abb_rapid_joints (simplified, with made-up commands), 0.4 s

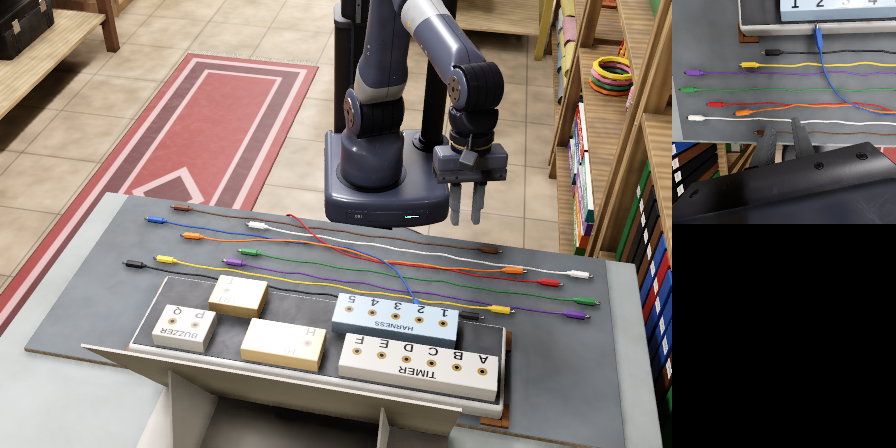R joints -17 20 77 -2 72 13, 513 125 241, 20 1 -98, 7 -100 0, 24. Torso joints 297. Base. Camera 1468 -109 1022, -77 2 -64, 2 100 1
MoveAbsJ [-16.5,20.0,76.6,-2.5,72.3,13.0], v10, fine, tool0;
g_MoveTo 23.9;
Set_torso [296.5];
Set_base [0.0,0.0,0.0];

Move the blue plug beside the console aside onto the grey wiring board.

MoveAbsJ [-5.7,28.3,68.2,-0.4,67.9,0.2], v300, fine, tool0;
